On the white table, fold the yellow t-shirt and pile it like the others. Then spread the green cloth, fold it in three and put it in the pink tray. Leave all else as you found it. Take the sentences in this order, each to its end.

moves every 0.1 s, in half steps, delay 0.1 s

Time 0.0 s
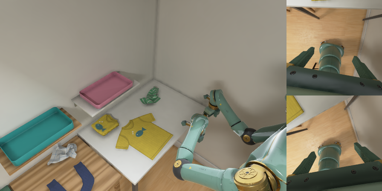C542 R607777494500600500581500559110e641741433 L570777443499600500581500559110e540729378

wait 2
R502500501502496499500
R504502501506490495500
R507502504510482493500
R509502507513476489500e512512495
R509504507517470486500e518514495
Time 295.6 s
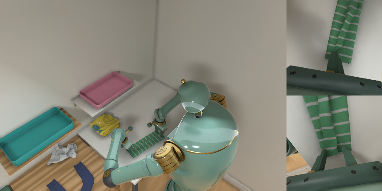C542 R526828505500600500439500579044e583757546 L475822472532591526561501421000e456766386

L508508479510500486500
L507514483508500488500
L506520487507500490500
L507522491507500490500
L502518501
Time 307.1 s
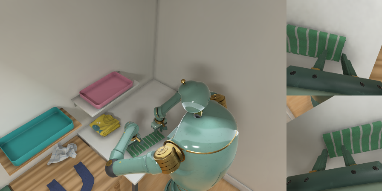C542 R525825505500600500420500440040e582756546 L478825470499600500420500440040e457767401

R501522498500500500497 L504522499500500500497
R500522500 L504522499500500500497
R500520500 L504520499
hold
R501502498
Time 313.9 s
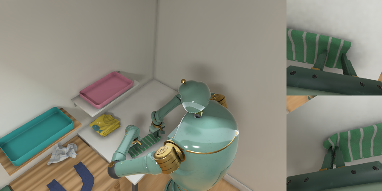C542 R521832503500600500419500441008e579761543 L479832470500600500420500440040e460770401

hold
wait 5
L499506498498500499500
hold
L499506498498500501500
hold
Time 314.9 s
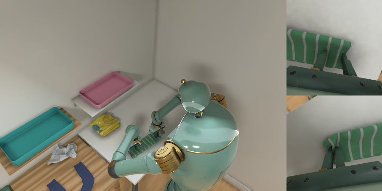C542 R521832503500600500419500441008e579761543 L479832470499600499420499440040e460770401

hold
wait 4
L499506498499500502500
hold
hold
hold
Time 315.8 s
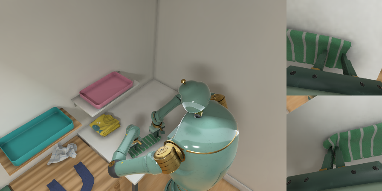C542 R521832503500600500419500441008e579761543 L479832470498600499420498440040e460770402

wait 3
L500506500498500501494
L502506501
L504506501500500500490
L506506502
L506506502498500499493
L505506504
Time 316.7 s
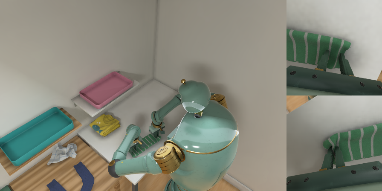C542 R521832503500600500419500441008e579761543 L479832471498600499420497440029e460770402

L505506504500500500494
L506506502
L508506502500500500494
L507506504
L507506504498500499494
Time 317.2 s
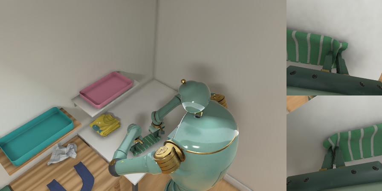C542 R521832503500600500419500441008e579761543 L481832472497600498420497440012e461771404

L506506502500500500494
L504506501500500500495
L502506499501500498495
L502506499501500498495
hold
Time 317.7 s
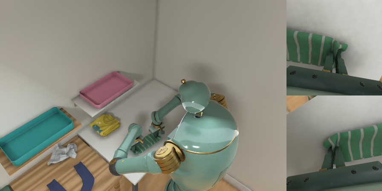C542 R521832503500600500419500441008e579761543 L482832472497600498420497440009e461771405

hold
R501494498500496500500 L502494499501498496500
R501480498500494500500 L504482501502496494500
R498470501500494500500 L500470500503494497500
R495462503501496502500 L500462500502494501500
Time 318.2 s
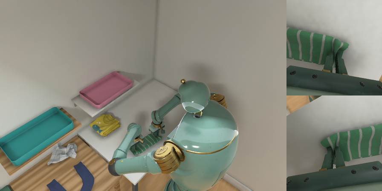C542 R521829503500600500421500439008e579760543 L482830472500600499421499439009e461770404

R493458502501496502500 L498458499502496501500
R490454505502494501500 L496456499502496501500
R488454507502494501500 L494454498501494502500
R488452505502496501490 L496452499
R488452505503496503500 L496452499501496502500
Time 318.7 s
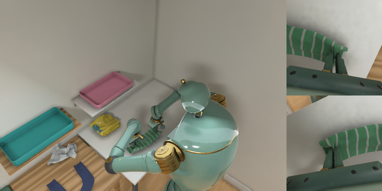C542 R518818504498600502424500435004e577753546 L481818472498600502424500435009e457764404

R488454507505494504500 L494452498503494503500
R488452507505494504500 L492452500505494504500
R486452506503496503500 L494452500505496504500
R486452506505496504500 L491452502503496505500
R486450506505494506500 L489450501503496505500
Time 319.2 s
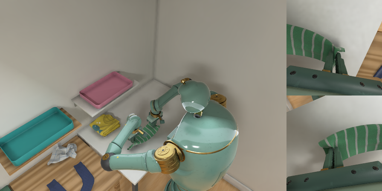C542 R515805506495600505427500432003e574745547 L479805472495600506427500432009e452756404

R485450508505494506500 L491450502505494506500
R483450508505496504500 L491450504505494506500
R483450508505496504500 L489450503503496503500
R483448508505496504500 L487448502503496503500
R481446507503494505500 L487446502505496506500
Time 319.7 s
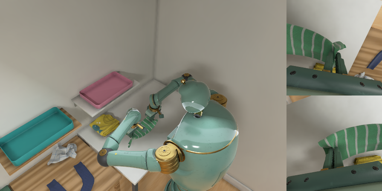C542 R510791508490599510430500428003e572736548 L476791473490599509430500428009e449747405

R481448509503494505500 L487448502505496506500e493470502
R480448511505496504500 L487448502503494503500
R481450507505496504500 L486450504503494503500
R489468503 L491468502
L498488499
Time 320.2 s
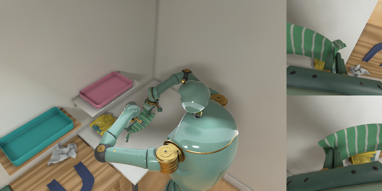C542 R505777510486598513433500425003e569726548 L472777474486598512434500425009e447737405

hold
R500500500
hold
hold
hold
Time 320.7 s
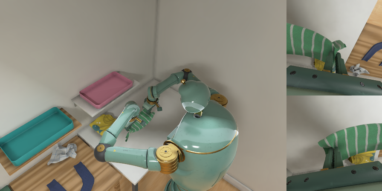C542 R505777510486598513433500425003e569725548 L472777474486598512434500425009e446736405

hold
R500494500 L500494500
R501484498e503482497 L500484500e501472496
R502472499e506464495 L502472499501500502500e504452495
R502460499501500502500e508450494 L502460499e504442493
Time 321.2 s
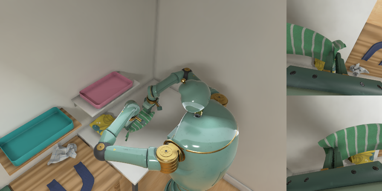C542 R505774510486598513433500425003e569724548 L472774474485598512434500425009e446734405

R502452499e508446494 L502452499e504438493
R500448500e507444491 L500448500e506438493
R501454498e505448491 L500452500e506444493
R501460498e504456493 L501460498e506452493
R502464501e504462493 L501464498e506458493
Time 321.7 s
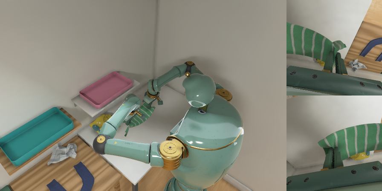C542 R505762510485598513433500426003e571709546 L472762474485598513434499425009e448717403

R502460501e506456493 L500460500e506454495
R500462500e504460493 L502464501e506456495
R501460498e504458493 L502460499e506454495
R501456498e504454493 L500456500e506452495
R501458498e504456495 L500458500e506452495
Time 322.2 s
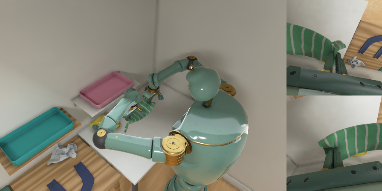C542 R505751510485598513433500425003e573698544 L472751474485598513434499425009e450705402

R502462501e504460495 L502462499e505456497
R502462501e504460495 L500462500e505458497
R500462500e502458494 L500460500e505458497
R500462500e502460494 L500460500e505456497
R500460500e502458494 L501460498e505454497
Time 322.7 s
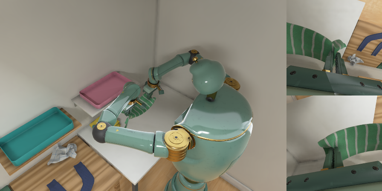C542 R505741510485598513433500425003e573686543 L472741474485598513434500425009e451692401

R500464500e502460494 L501466498e505456497
R501476498e501470496 L500476500e503466497
Re501484498 Le502482501
R502496501
hold
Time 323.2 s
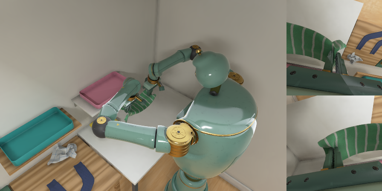C542 R505735510485598513433500425003e574678542 L472735474485598513434499425009e452683401

R500496500
hold
hold
B501500500
B505500500
